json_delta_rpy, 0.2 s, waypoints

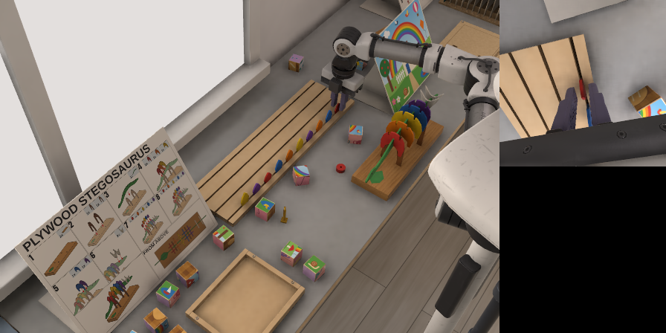R 779 -158 44, 0 0 -100, -96 -27 -1, 18. Base. Camera -103 800 1232, 53 -38 -75, -59 -81 -1

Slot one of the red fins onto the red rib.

{"arm": {"position": {"x": 0.0, "y": -0.1, "z": 0.0}, "grip": 0.00}, "base": {"forward": 0.1, "left": 0.0, "turn_left": 0.0}}
